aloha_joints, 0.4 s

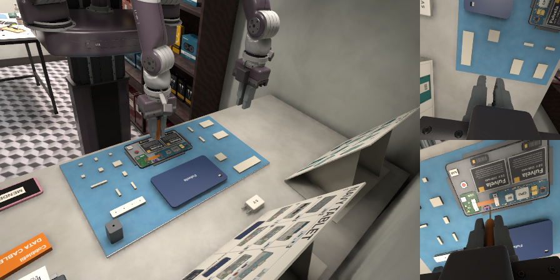R joints -24 35 38 91 1 16 -152, 402 -32 116, 0 0 -100, 9 100 0, 16. L joints 0 28 38 71 -1 43 -90, 514 201 217, 0 0 -100, -100 1 0, 14. Torso joints 872. Base. Camera 932 -361 578, -55 58 -60, 64 75 14
[0.005, 0.487, 0.661, 1.243, -0.014, 0.742, -1.575, 0.15, -0.420, 0.603, 0.660, 1.589, 0.015, 0.273, -2.645, 0.17, 0.872, 0.000, 0.000, 0.000]

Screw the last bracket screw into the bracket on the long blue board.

[0.004, 0.488, 0.660, 1.243, -0.014, 0.742, -1.574, 0.15, -0.476, 0.630, 0.681, 1.580, 0.034, 0.241, -2.939, 0.10, 0.872, 0.000, 0.000, 0.000]
